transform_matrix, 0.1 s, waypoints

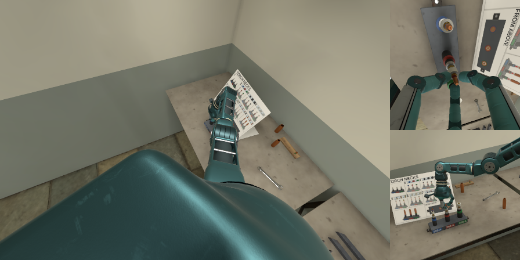R 514 333 154, 16 -20 -97, 59 -77 26, 16, tips 0 -17 152, 14 8 152, -14 8 152. Base. Camera 74 53 867, 34 40 -85, 76 -65 0
matrix: 0.794 0.586 0.162 0.514 0.608 -0.768 -0.204 0.333 0.005 0.260 -0.965 0.154; gripper: 0.016; thumb: 0.000 -0.017 0.152; index: 0.014 0.008 0.152; middle: -0.014 0.008 0.152
base: 0.000 0.000 0.000

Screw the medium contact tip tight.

matrix: -0.008 0.965 0.263 0.513 1.000 0.007 0.005 0.332 0.003 0.263 -0.965 0.154; thumb: 0.000 -0.016 0.153; index: 0.014 0.009 0.152; middle: -0.013 0.008 0.152
